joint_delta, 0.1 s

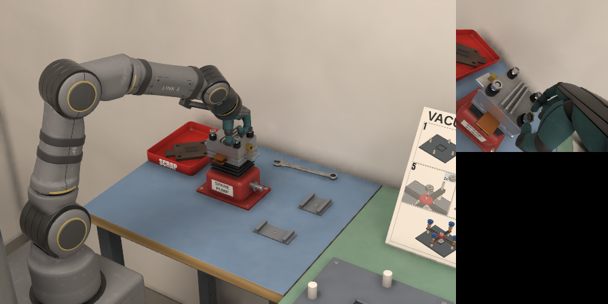R joints 10 9 -7 105 20 32 -31, 522 -95 983, 0 -1 -100, 100 0 0, 12, tips 14 22 91, 14 57 92, 5 37 62. Torso joints 489. Camera -676 -940 1847, 69 50 -52, 57 -82 -4

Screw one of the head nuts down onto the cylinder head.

R499496499496495507505501t500500500i500500500m500500500
